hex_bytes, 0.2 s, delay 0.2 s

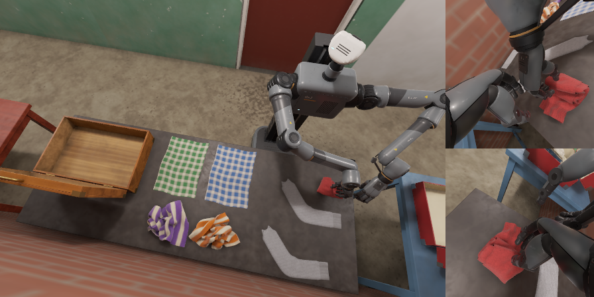R 676 1165 256, -29 95 12, 89 32 -33, 24, tips 17 28 124, 25 68 125, 6 67 125, -14 66 121. L 761 1099 227, 0 100 0, 62 0 78, 40, tips 17 -18 123, 26 -75 124, 6 -75 124, -15 -75 121. Base. Camera 1999, 2 92 39, 100 -3 0

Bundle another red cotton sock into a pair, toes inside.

7DA7727B86E17E37B1B9B80080080080080080080080080080080080080080080080080080095C800800800800800800800800800800800800800800800
